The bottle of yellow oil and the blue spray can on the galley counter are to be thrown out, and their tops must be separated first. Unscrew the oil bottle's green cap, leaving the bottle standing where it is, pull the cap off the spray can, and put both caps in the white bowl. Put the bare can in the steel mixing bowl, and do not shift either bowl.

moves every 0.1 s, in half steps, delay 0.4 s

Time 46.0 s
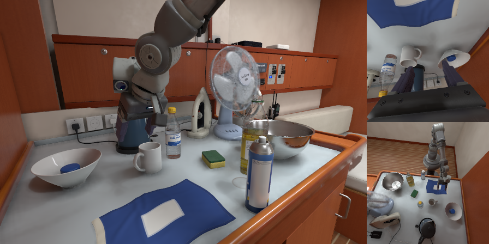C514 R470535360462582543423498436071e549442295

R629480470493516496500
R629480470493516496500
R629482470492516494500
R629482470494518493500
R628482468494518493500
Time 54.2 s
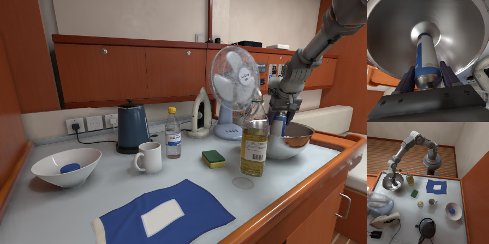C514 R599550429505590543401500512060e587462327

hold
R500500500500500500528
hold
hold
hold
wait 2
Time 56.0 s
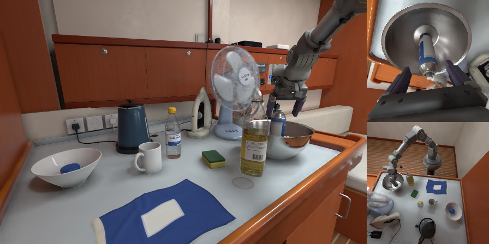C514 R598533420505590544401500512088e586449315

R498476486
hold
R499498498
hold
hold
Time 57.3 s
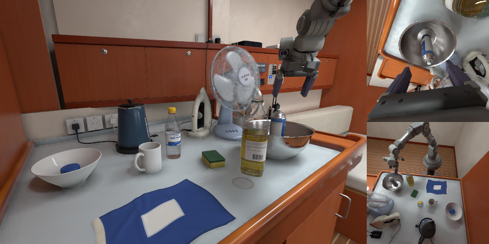C514 R597517411505590543401500512088e584442305

done
